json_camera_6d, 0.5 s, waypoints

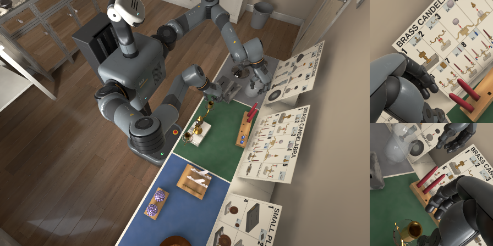R 142 -126 913, 0 48 88, 100 -1 0, 38, tips 17 20 123, 26 74 125, 6 74 125, -13 40 66. L 376 -179 921, 1 44 90, -78 -56 28, 26, tips 17 -25 124, 25 -68 125, 6 -68 125, -13 -40 66. Base. Camera 996, 0 -45 -89
{"right": {"position": [0.142, -0.126, 0.913], "rotation": [-0.013, -0.879, 0.477, 1.000, -0.014, 0.002], "gripper": 0.038, "thumb": [0.017, 0.020, 0.123], "index": [0.026, 0.074, 0.125], "middle": [0.006, 0.074, 0.125], "ring": [-0.013, 0.040, 0.066]}, "left": {"position": [0.376, -0.179, 0.921], "rotation": [-0.623, 0.705, -0.339, -0.782, -0.558, 0.277], "gripper": 0.026, "thumb": [0.017, -0.025, 0.124], "index": [0.025, -0.068, 0.125], "middle": [0.006, -0.068, 0.125], "ring": [-0.013, -0.040, 0.066]}, "base": [0.000, 0.000, 0.000]}

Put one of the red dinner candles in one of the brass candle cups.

{"right": {"position": [0.142, -0.126, 0.913], "rotation": [-0.011, -0.877, 0.480, 1.000, -0.009, 0.006], "gripper": 0.038, "thumb": [0.017, 0.020, 0.123], "index": [0.026, 0.074, 0.125], "middle": [0.006, 0.074, 0.125], "ring": [-0.013, 0.040, 0.066]}, "left": {"position": [0.402, -0.136, 0.938], "rotation": [-0.356, 0.838, -0.413, -0.934, -0.317, 0.164], "gripper": 0.026, "thumb": [0.017, -0.025, 0.124], "index": [0.025, -0.067, 0.125], "middle": [0.006, -0.068, 0.124], "ring": [-0.013, -0.040, 0.066]}, "base": [0.000, 0.000, 0.001]}
